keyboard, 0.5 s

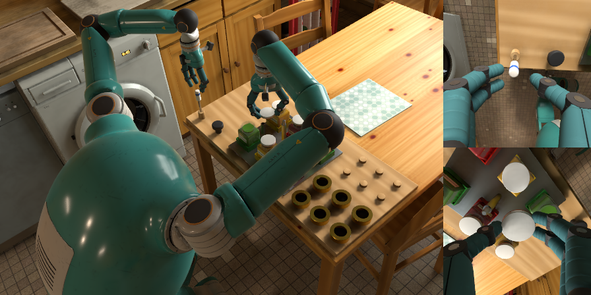R 46 830 916, 0 100 0, -100 0 7, 38, tips 0 -27 145, 12 27 146, -12 28 146. L -175 838 1085, -1 100 0, 60 1 -80, 34, tips 0 26 145, 12 -25 147, -12 -25 147. Base. Camera 1747, -8 73 68, 99 11 0

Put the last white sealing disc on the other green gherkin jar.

R> a56 f37 w17 x15
